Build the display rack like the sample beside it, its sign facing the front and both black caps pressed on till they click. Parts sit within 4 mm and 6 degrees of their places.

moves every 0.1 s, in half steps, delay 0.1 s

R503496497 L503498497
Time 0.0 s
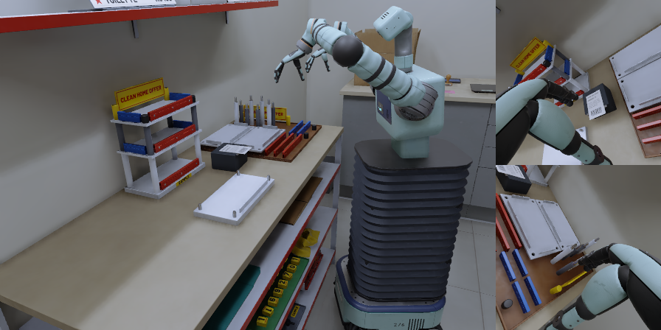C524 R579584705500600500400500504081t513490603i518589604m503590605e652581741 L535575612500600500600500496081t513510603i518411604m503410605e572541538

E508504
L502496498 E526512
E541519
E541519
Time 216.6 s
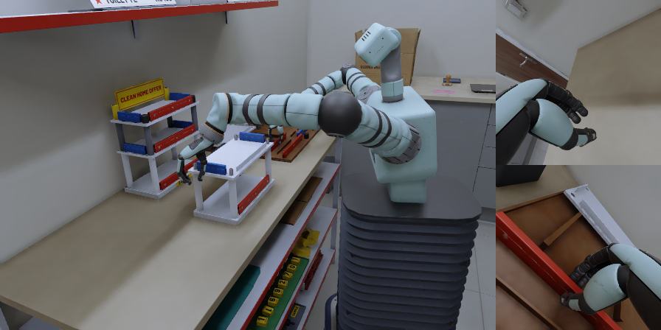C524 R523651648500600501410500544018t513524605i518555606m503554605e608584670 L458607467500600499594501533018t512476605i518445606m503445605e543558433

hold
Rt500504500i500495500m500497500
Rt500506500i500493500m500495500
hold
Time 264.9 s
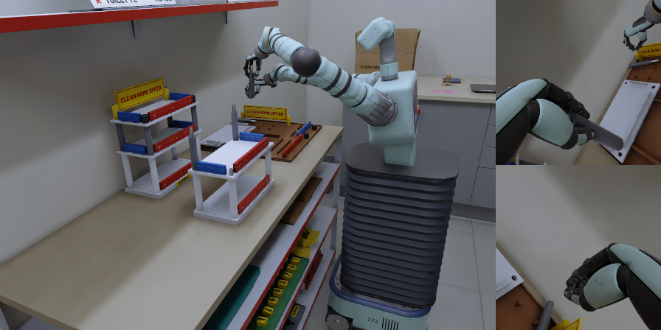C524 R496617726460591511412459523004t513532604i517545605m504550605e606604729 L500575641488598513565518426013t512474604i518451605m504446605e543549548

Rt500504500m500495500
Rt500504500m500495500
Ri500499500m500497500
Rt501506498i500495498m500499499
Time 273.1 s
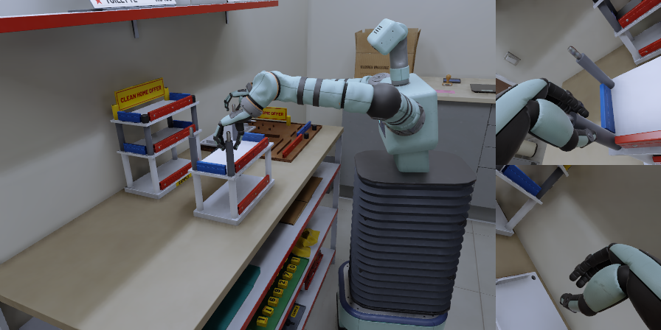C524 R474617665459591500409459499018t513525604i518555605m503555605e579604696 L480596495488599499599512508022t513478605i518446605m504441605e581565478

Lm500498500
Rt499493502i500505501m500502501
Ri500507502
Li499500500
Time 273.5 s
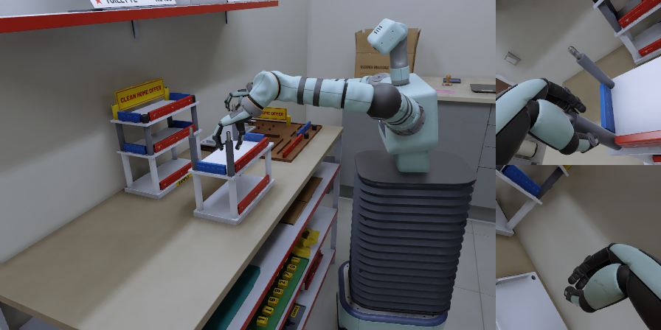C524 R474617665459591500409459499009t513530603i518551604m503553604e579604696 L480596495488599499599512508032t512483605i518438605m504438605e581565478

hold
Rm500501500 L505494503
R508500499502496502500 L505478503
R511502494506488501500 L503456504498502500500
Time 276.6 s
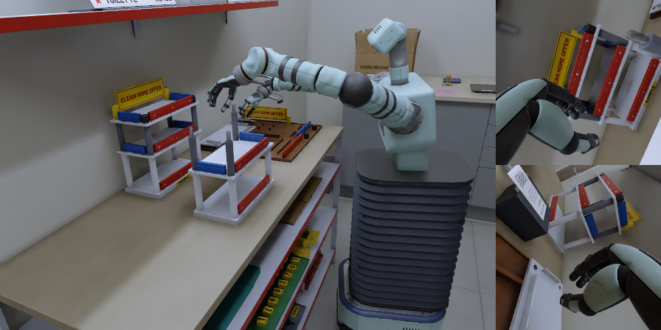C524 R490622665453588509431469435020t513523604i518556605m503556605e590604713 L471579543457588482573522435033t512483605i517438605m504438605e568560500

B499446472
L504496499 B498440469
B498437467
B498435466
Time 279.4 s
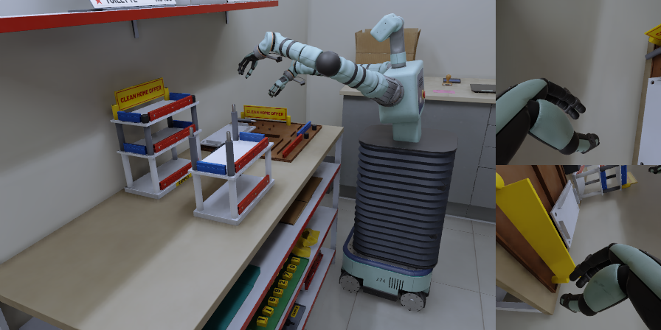C524 R527625757452585524436486424020t513523604i518556605m503556605e631602783 L491578672453588494551522417033t512483605i517438605m504438605e571560602

R459502433518474499500
R464502438515476499500
R477508458511482499500
R491514480506490499500
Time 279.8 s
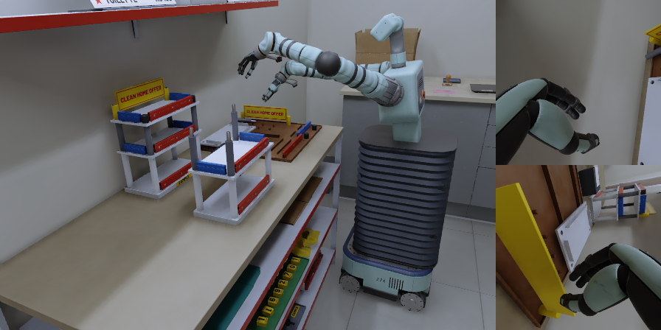C524 R517626743449582524453497412020t513523604i518556605m503556605e620600766 L491579672453588495551522417033t512483605i517438605m504438605e571560602

R502510495
R504500500
hold
hold
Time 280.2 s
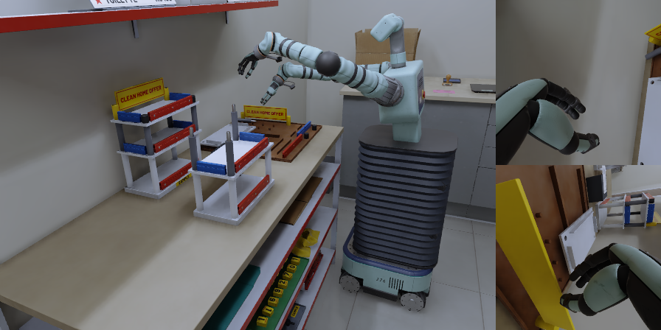C524 R515629740448582524457500410020t513523604i518556605m503556605e618600761 L491578672453588495551522417033t512483605i517438605m504438605e571560602

hold
hold
hold
R508496502
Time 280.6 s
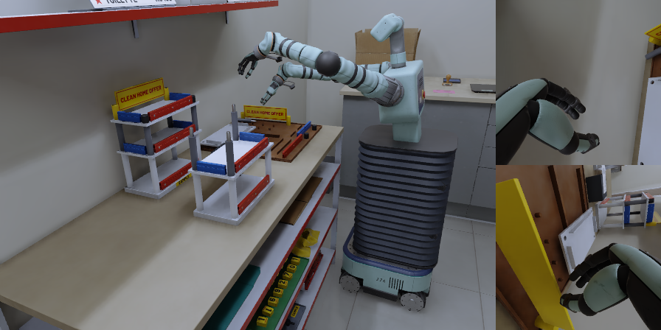C524 R515629740448582524457500410020t513523604i518556605m503556605e618600761 L491579672453588495551522417033t512483605i517438605m504438605e571560602

hold
R505496502
hold
hold
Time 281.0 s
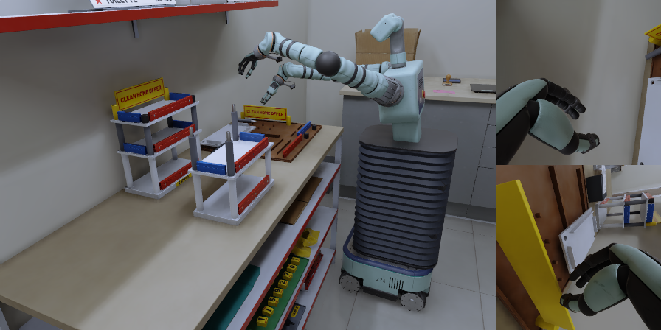C524 R515628740448582524457500410020t513523604i518556605m503556605e618600762 L491578672453588495551522417033t512483605i517438605m504438605e571560602

R504510498
R503522496
R503528496501500502500
R504526498
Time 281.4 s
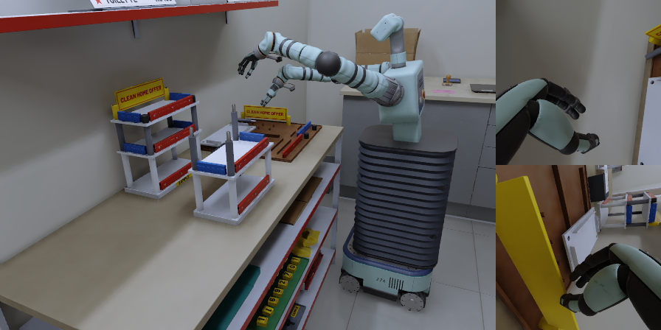C524 R515632739448582525457500410020t513523604i518556605m503556605e618601761 L491578672453588495551522417033t512483605i517438605m504438605e571560602

R504522500
R505516502
R507506501
hold
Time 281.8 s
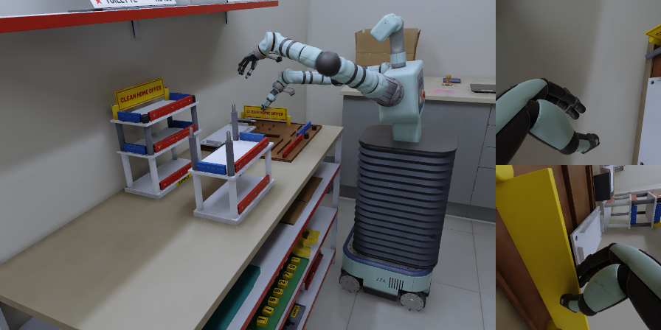C524 R515637739448582525457500410020t513523604i518556605m503556605e618605761 L491578672453588495551522417033t512483605i517438605m504438605e571560602

R504496500
hold
hold
Rt500503500i500497500m500498500 Lt500501500i500499500m500499500
Rt500505500i500495500m500495500
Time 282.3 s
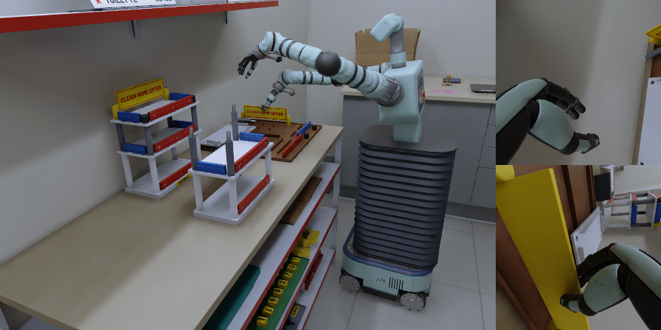C524 R515637739448582525457500410020t513523604i518556605m503556605e618605761 L491578672453588495551522417033t512483605i517438605m504438605e571560602

Rt500505500i500495500
Rt500505500i500495500m500495500
Rt500504500i500495500m500495500
Rt500504500i500495500m500495500
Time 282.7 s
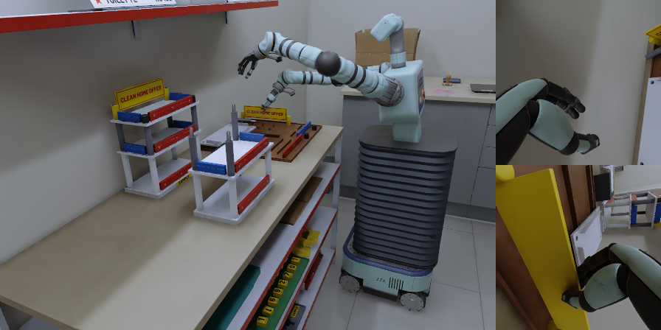C524 R515637739448582525457500410009t513529605i518550605m503550605e618605761 L491578672453588495551522417034t512484604i517437605m504437605e571560602

Rt500505500i500494500m500495500
Rt500505500i500494500m500495500
Rt500501500m500497500
Rt502518492i499488494m500495497
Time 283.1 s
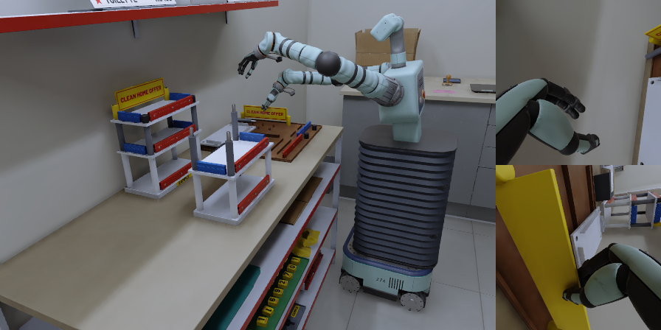C524 R515637739448582525457500410002t513531605i518545606m503546606e618605761 L491578672453588495551522417034t512484604i517437605m504437605e571560602

Rt505534480i498479487m501490493
Rt507544467i497472480m501486490
R505492502t507541469 L504498503
R505478502t507541470i497471481m500485491 L506508515499504503500
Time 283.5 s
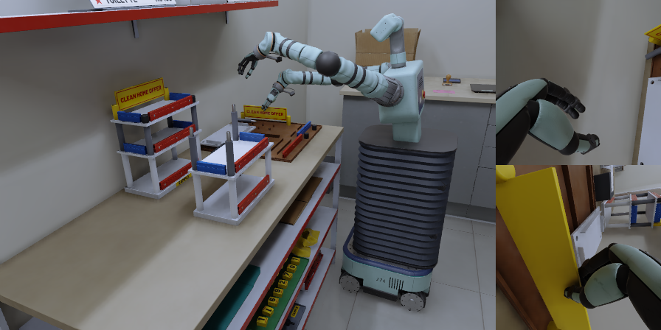C524 R515637739448582525457500410000t513534604i518544605m504545605e618605761 L491579672453588495551522417034t512484604i517437605m504437605e571560602

R506460499t507540471 L506524533496510505500
R512448498m501484491 L507540551492514507500
R522444495 L506554565491518509500
R548458483e520486546 L506560574492520511500
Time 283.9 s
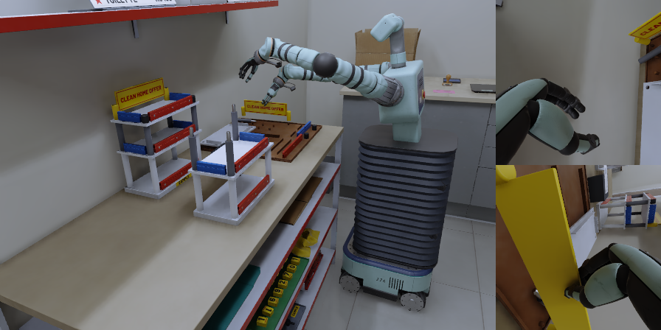C524 R516629739448582525457500410000t513534604i518544605m503545605e618602762 L491586681450586495543520412034t512484604i517437605m504437605e569561605

R572476470e534496566 L507562576492520511500
R588490466e538504566 L509562575491520509500
R595498462e539504559 L508562573491522509500
R596496459 L508562573492522511500
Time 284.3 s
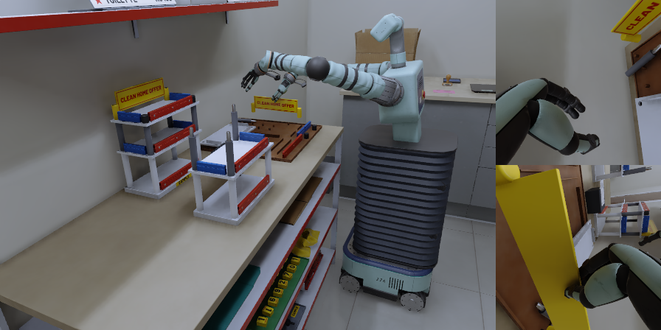C524 R532625732447581525457500410000t513534604i518544605m502545605e625600776 L491601697443582498528517405034t512484604i517437605m504437605e564566614

R594498460 L508562573492520511500
R594498460 L506560574492520511500
R593498461 L506560574492520511500e485536569
R591498462 L508562573491522509500
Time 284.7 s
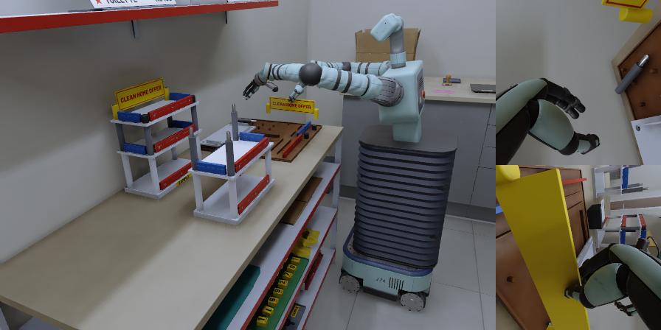C524 R552625723447581525457500410000t513534604i518544605m502545605e633599785 L492615714437577502511512401034t512484604i517437605m504437605e559573626

R586496465 L508562573491522509500
R565496474 L505562572492520511500
R544498481 L505562572492520511500
R522498490 L506560570492520511500
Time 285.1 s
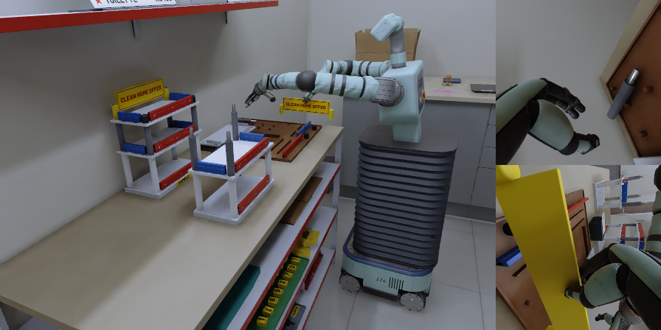C524 R568624717447581525457500410000t513534604i518544605m502545605e637598789 L492630731432573508494505400034t512484604i517437605m504437605e558583641

L505556563494518510500
L504546541495512507500
R504496498 L505532518497506504500
L506514503
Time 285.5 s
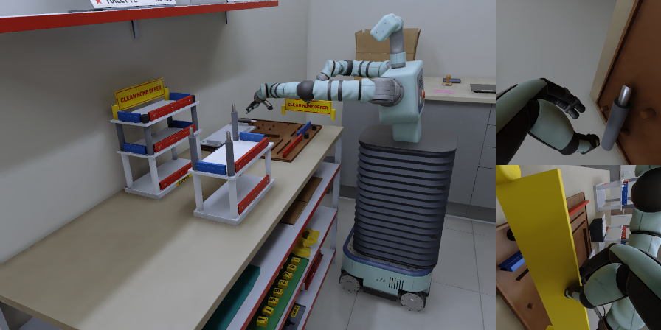C524 R569625717448582525457500410000t513534604i518544605m502545605e637597789 L492642743429570512483500402034t512484604i517437605m504437605e560596656

L505500497
L505496497
hold
hold
hold
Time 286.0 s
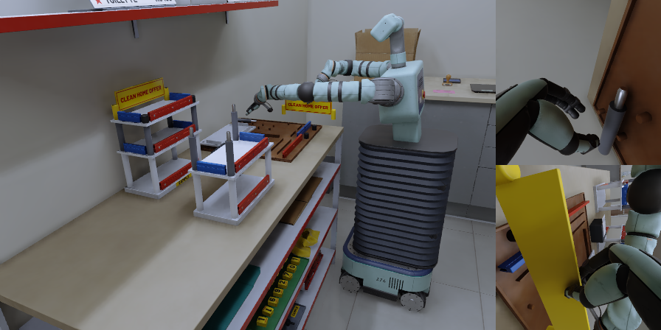C524 R569625716448582525457500410000t513534604i518544605m502545605e637597789 L493643743429569513482500402034t512484605i517437605m504437605e561598657

R501498497 L507494496
hold
Ri497470480m502484490
hold
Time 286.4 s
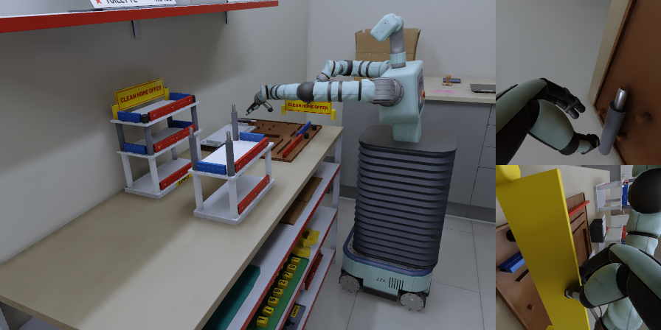C524 R569625716448582525457500410000t513534604i518544605m502545605e637597789 L493643743429569513482500402034t512484604i517437605m504437605e561598657

hold
L506514499
L504532498500502500500
L504534498
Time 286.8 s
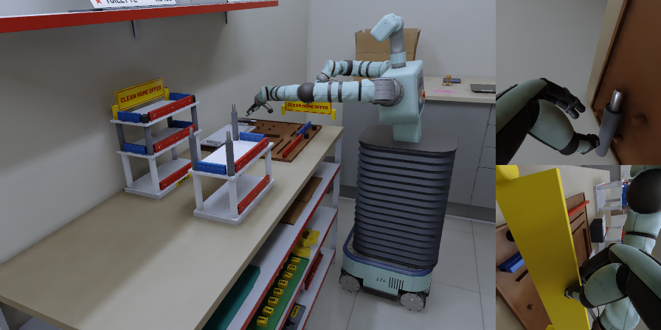C524 R569625716448582525457500410000t513534604i518544605m504545605e637597789 L493646743429570513482500402034t512484604i517437605m504437605e561599657

L505530497
L505516497
hold
hold
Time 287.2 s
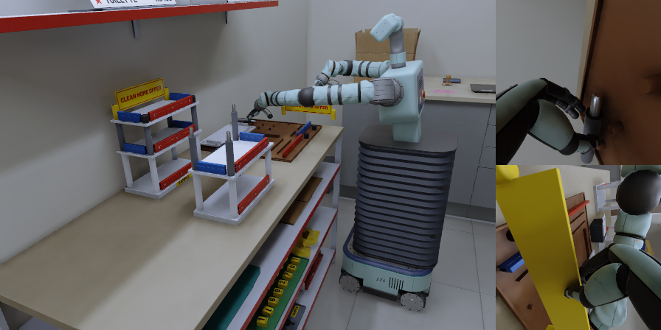C524 R569625716448582525457500410000t513534604i518544605m504545605e637597789 L492652743429570513481500402034t512484604i517437605m504437605e562604659

hold
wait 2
L506500499
L508504498499500498500
L507506496
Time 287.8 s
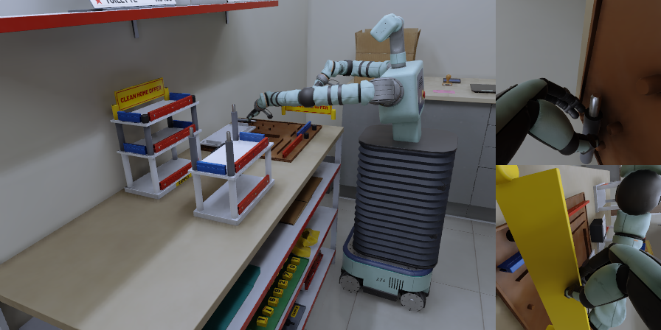C524 R569625716448582525457500410000t513534604i518544605m504545605e637597789 L493652743430570513481500402034t512484604i517437605m504437605e562605659

L507506496
L505502497
L505498497
hold
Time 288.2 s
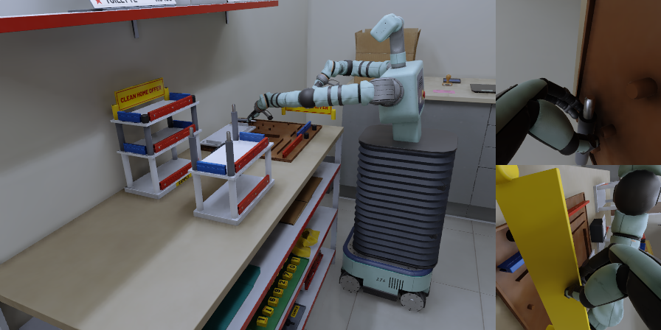C524 R569625716448582525457500410000t513534604i518544605m504545605e637597789 L493654743430570513481500402034t512484604i517437605m504437605e563606660

hold
Lt500497500i500503500m500503500
Lt500495500i500505500m500505500
Lt500495500m500505500
Lt500495500i500505500m500505500
Lt500496500i500505500m500505500
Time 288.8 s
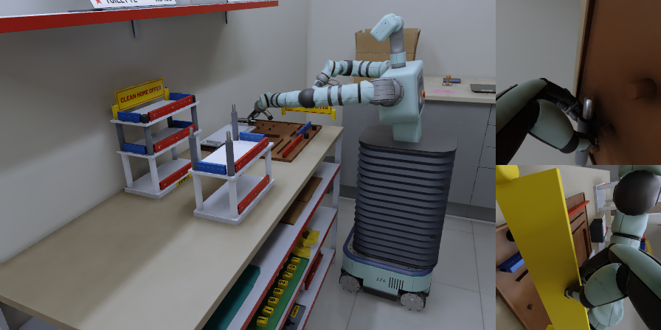C524 R569625716448582525457500410000t513534604i518544605m504545605e637597789 L493654743430570513481500402027t512480605i517441605m504441605e563606659

Lt500496500i500505500m500505500
Lt500496500i500505500m500505500
Lt500501500i500502500m500505500
Lt500497499i500502499m500501499
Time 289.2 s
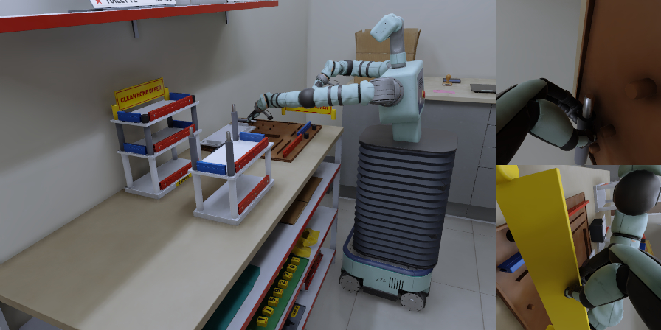C524 R569625716448582525457500410000t513534604i518544605m504545605e637597789 L493654743430570513481500402019t512477605i517446606m504446606e563606659

Lt501491497i500505498m500502498
Lt501485495i500508497m500502498
Lt501485496m500503499
L505492497t501487497m500504499
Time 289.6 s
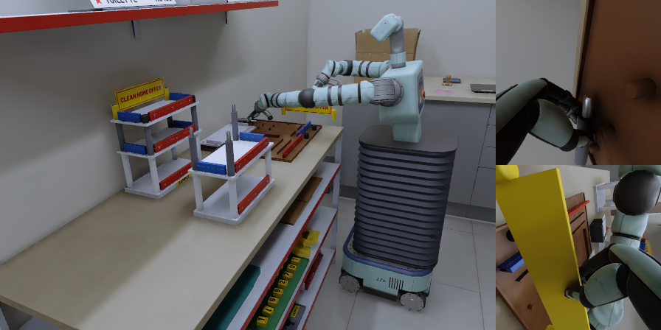C524 R569625716448582525457500410000t513534604i518544605m504545605e637597789 L493654743430570513481500402017t513476604i518447605m504447605e563606659

L505472497i499509498
R500496500 L507450496i499509497e494466494
R483498507498500501500 L512426489502496492500
R465498515 L515414478505492484500
